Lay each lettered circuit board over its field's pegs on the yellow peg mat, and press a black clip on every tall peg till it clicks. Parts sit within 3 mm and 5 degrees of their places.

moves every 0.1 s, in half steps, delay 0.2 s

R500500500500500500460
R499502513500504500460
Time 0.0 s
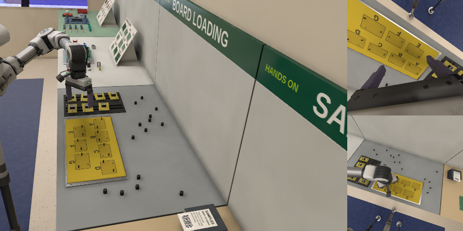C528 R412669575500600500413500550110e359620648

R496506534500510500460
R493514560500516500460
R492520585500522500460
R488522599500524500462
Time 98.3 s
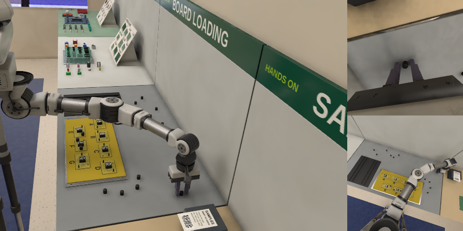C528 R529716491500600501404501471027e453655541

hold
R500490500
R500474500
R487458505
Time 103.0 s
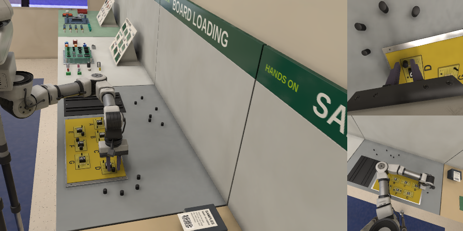C528 R458712517500600500404500472028e426655601

R501468549
R504476584e439496553
R504482606e421502562
R504488612
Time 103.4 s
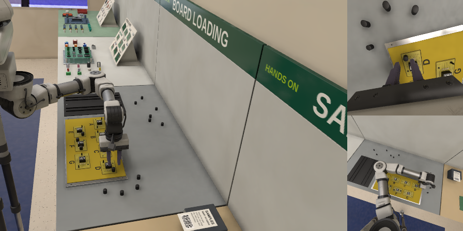C528 R458706521500600500404500472028e423652604

R505492614
R505494616
R506494617
R504494616
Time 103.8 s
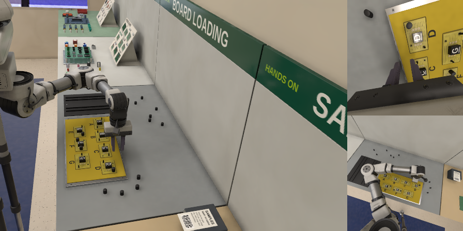C528 R459703543500600500404500472028e406652615

R504496616
R505496616e433508521
R505498616
R505498616
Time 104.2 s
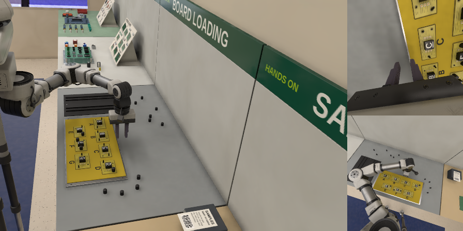C528 R460702566500600500404500472028e390652622

R505498616
R505500616
R505502616
R505502616
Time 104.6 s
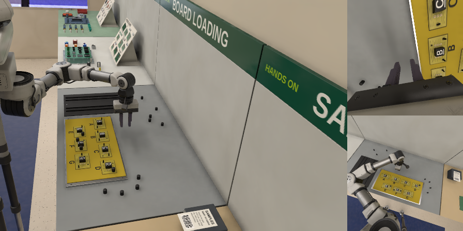C528 R461702590500600500404500472028e379653625

R505500614
R503502614
R505502614
R505504616
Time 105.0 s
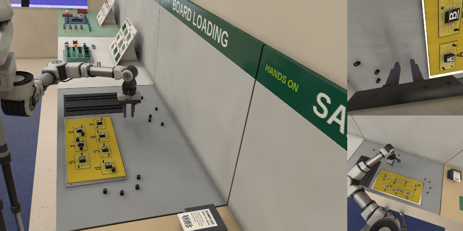C528 R462702614500600500404499472028e373652626

R507504615
R507506615
R505508614
R505510614
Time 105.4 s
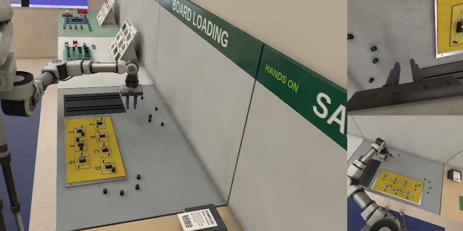C528 R463703638500600499404499472028e374651626

R507512613
R508514604
R507516591
R505516571
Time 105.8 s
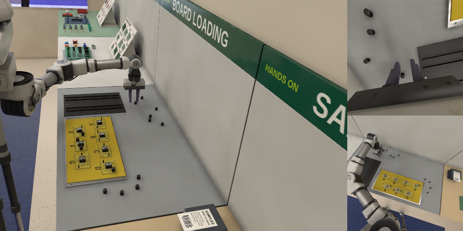C528 R464705661499600499404499472028e382651624

R505516547
R503514525
R502508510
hold
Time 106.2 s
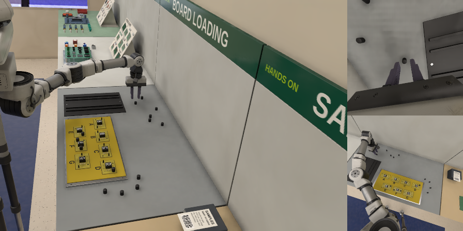C528 R464708677499600500404499471028e394651621

hold
hold
hold
hold
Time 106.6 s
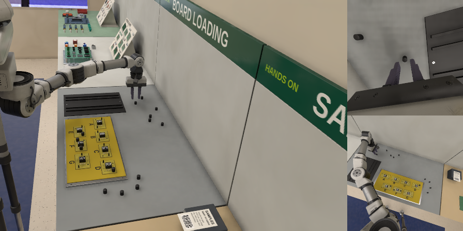C528 R464709678500600500404500472028e395652621

hold
R502518499
R503534497
R503540497
R502530499
R500516500
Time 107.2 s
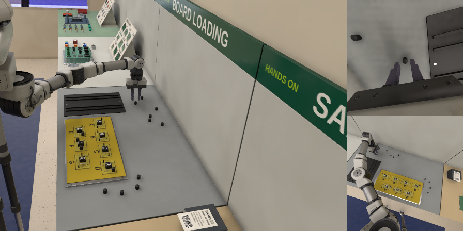C528 R465712678499600500404500472028e395653621

hold
hold
hold
R500500500
R500500500500500500473
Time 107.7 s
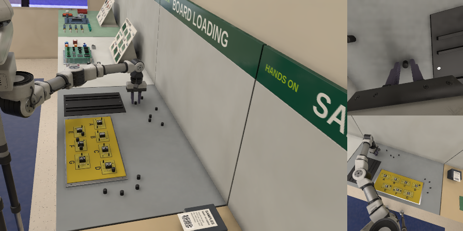C528 R465716677500600500404500472028e395655621

hold
hold
hold
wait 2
R500490500
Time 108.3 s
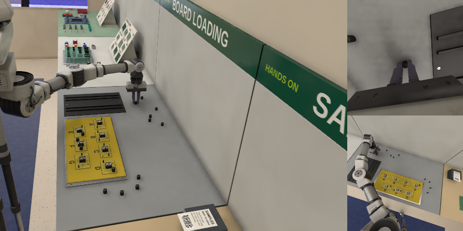C528 R465716677500600500404500472014e395655621

R500474500
R491458488
R477452468
R458456445e404490528
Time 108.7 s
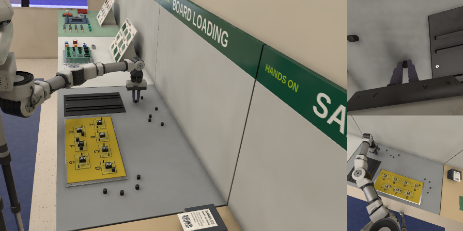C528 R465713677500600500404500472014e395654621

R442464426e388498526
R433474414
R431480409
R432486406
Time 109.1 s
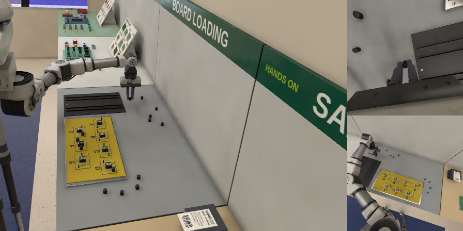C528 R456704665500600501404500472014e378652625

R430490407
R431492409
R431494409
R433498408
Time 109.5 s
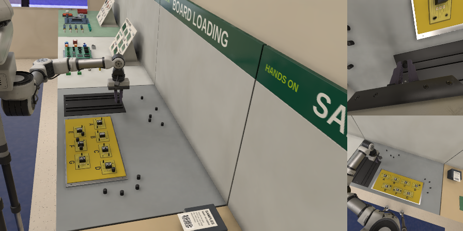C528 R442701646500600501404500472014e357651626

R430500407498498501500e425516484
R430500407
R431502409
R433506408
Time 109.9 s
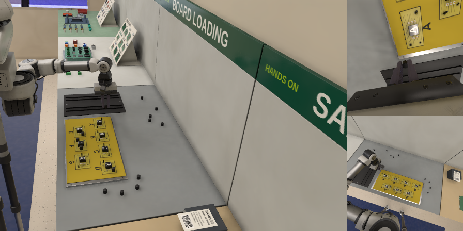C528 R428700627500600501404501471014e340653624

R433508408
R437510413
R446512424
R459514443
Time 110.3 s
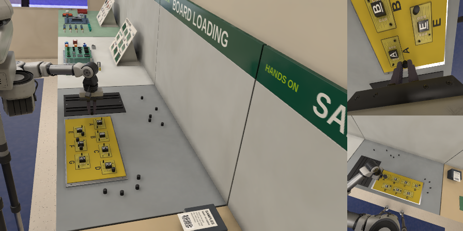C528 R414701609500600501404501471014e327655619

R472514461
R483512479497500499500
hold
R499502498498500501500
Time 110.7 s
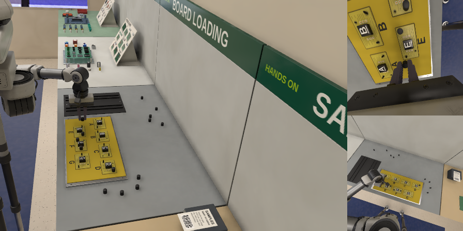C528 R407704598500600500404500471014e319656615

hold
R500500500
hold
hold
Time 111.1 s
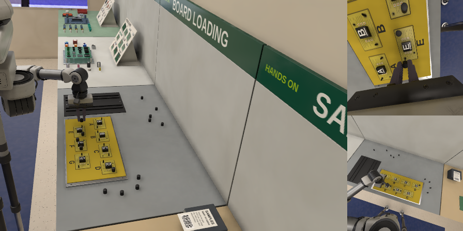C528 R406704597500600499404500471014e318657614

R500514500e500516500
R501528502
R500534500
R500528500
R499530498
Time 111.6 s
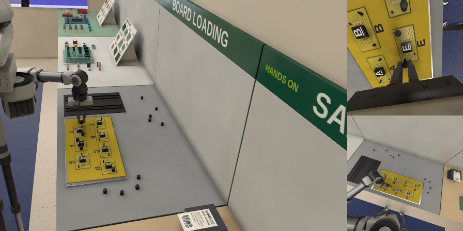C528 R406708597500600499404500471014e318660614

R500528500
R501518502
hold
R498504501
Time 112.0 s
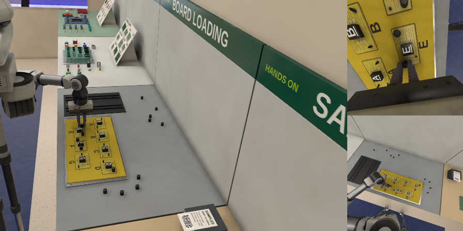C528 R406712597501600499404500471014e318662614

R498496501
R498494501
hold
hold
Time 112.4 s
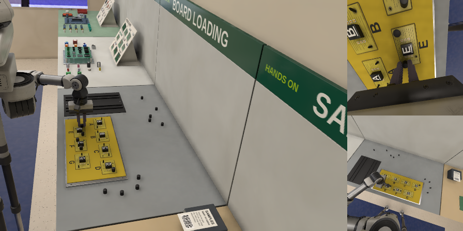C528 R406712597500600499404500471014e317662614

R498492501500500500513
hold
hold
R500496500
hold
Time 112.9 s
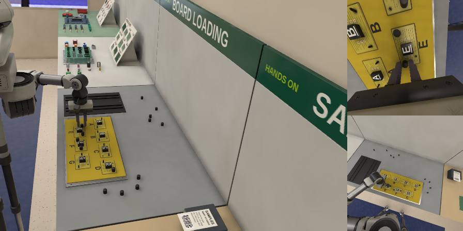C528 R406712597501600499404500471027e317662613

hold
R500490500
R500472500
R512460510
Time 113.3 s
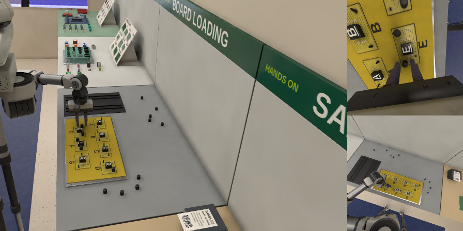C528 R406712597500600499404500471027e317662614

R533454526
R555458543
R573466556
R582474565
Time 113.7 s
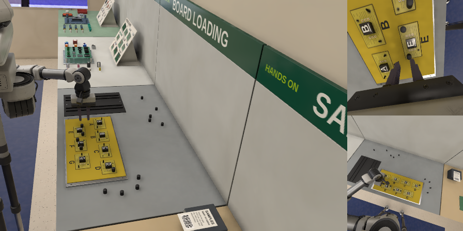C528 R410703601500600499404500471027e321658616

R586480568502498499500e582486529
R588486569e583492526
R588490569
R588492569
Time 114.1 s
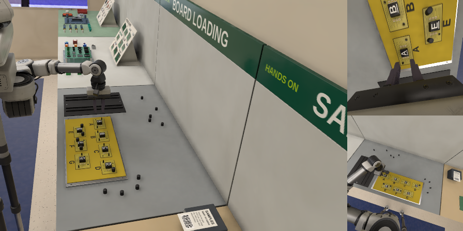C528 R427698614500600499405500470027e336653622

R586494570
R586496570
R588500569
R589502571
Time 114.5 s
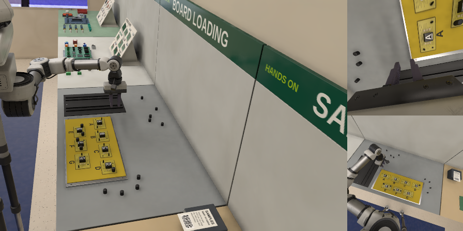C528 R445697628500600499405500470027e353651626

R589502571
R587504572
R586506570502498499500
R581510566
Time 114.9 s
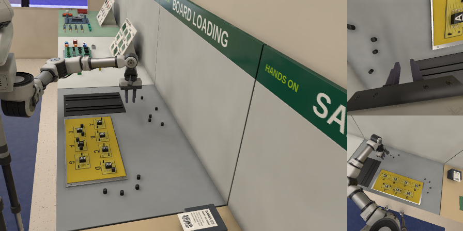C528 R463697643500600499405500470027e373649626

R571512557
R555514543
R537516531
R520514520
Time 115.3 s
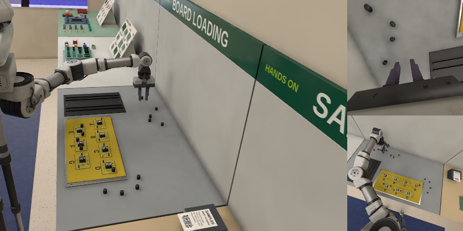C528 R478698655500600499405499469027e394648621

hold
hold
hold
B500502500
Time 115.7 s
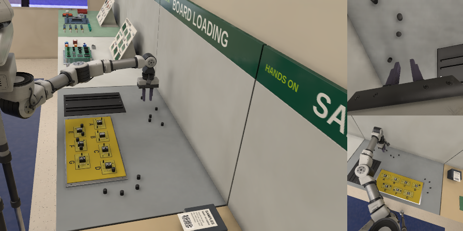C528 R482700658500600500405500469027e402648617

B500507500
B500514499
B500522498
B500529498
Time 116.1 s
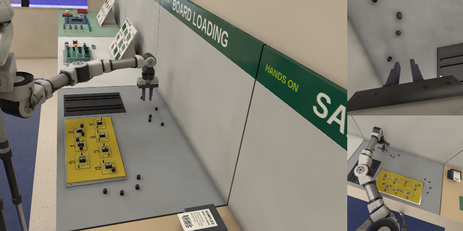C528 R482700660500600500405500469027e402648618

B500534498
B501538497
B501541497
B501542497
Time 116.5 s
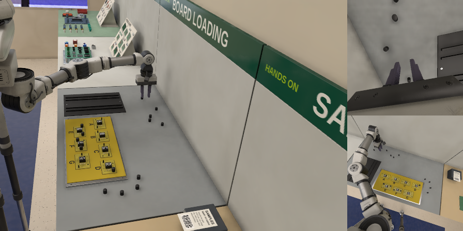C528 R479700670500600500405500470027e399648628

B500541497
B500539497
B500536497
B500531498
